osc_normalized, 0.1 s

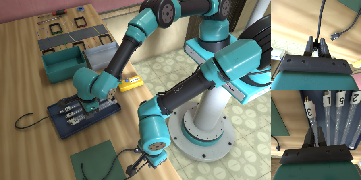R 838 -20 59, 16 3 -99, 7 -100 -2, 13. L 715 282 66, 0 0 -100, 12 -99 0, 19. Camera 907 518 811, -31 -57 -76, -87 49 0

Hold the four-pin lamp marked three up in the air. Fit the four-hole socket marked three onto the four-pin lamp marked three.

[-0.044, 0.017, 0.058, 0.063, 0.029, 0.006, 0.99, 0.017, 0.001, 0.119, 0.000, 0.000, 0.000, 1.00]
